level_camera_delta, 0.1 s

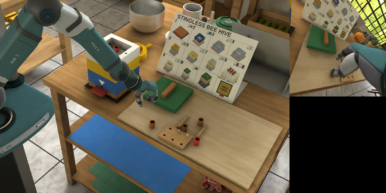R 45 942 1043, 4 100 2, 92 -5 39, 24, tips 15 20 125, 15 74 126, 6 44 74. Base. Camera 1053, 2 66 75, 100 -4 0

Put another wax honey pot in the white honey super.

R516525470500506499499t500500500i500500500m500500500
